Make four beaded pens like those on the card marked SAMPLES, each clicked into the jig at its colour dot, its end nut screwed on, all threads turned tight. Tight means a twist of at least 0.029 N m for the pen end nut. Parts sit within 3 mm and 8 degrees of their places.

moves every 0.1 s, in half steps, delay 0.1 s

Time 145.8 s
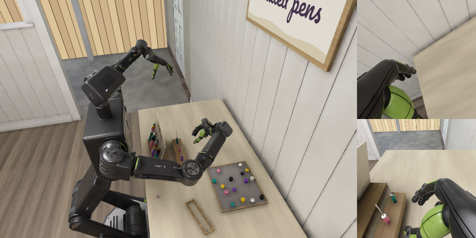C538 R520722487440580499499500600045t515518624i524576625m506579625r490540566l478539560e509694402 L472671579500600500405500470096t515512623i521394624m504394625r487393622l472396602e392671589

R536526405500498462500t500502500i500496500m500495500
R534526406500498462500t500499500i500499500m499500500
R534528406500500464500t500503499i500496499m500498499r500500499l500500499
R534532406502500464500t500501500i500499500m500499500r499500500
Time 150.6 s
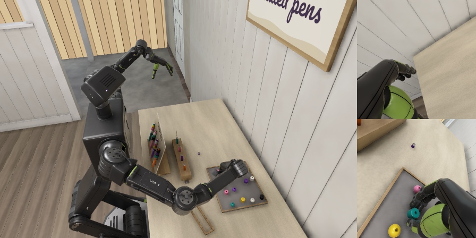C538 R555751442501600501481500598016t515532625i524564625m506562626r490540566l479539560e501699376 L472671579500600500405500470096t515512623i521394624m504394625r487393622l472396602e392671589

Rt500500499i500496500m500499499
Rt500500499i500495500m500500499
Rt500506498i500499499m500497498
Rt501512497i499499499m500495498r500500497l500500498
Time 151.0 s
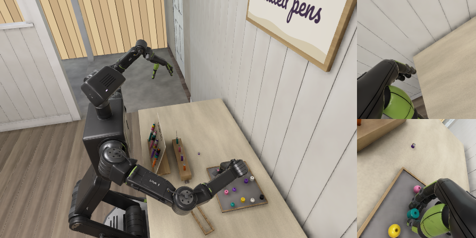C538 R555751443501600501481500598015t515531625i524560626m506561625r490540566l479539560e501699376 L472671579500600500405500470096t515512623i521394624m504394625r487393622l472396602e392671589

R498496498t501509498i499501499m500496499
R498486498i499498499r500500497l501500497
R498474498m500495499r500500497
R490456499r500500497l501501498
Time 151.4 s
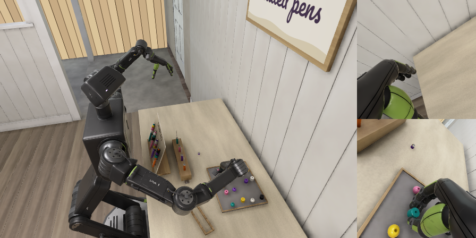C538 R555748442501600500481500598013t515534624i523562625m506561626r490540562l479539557e502698376 L472671579500600500405500470096t515512623i521394624m504394625r487393622l472396602e392671589

R478440504l500500498
R455432511
R429432516r500501498l500501498
R413434518m500495498
